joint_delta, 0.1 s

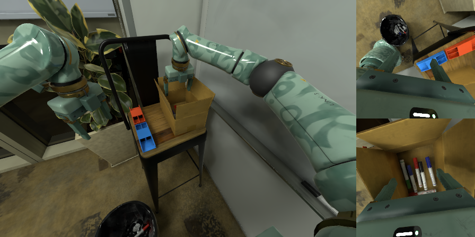R joints 111 26 -82 63 -134 111 -2, 702 -207 915, 20 0 -98, 4 -100 1, 104. L joints 106 26 -71 91 143 -140 -10, 561 119 931, 0 0 -100, 78 -62 0, 82. Torso joints 169. Base. Head -21 43. Camera 225 -29 1205, 68 -26 -68, -35 -94 0

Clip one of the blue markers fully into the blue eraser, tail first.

R492518500537502505516500 B500500500
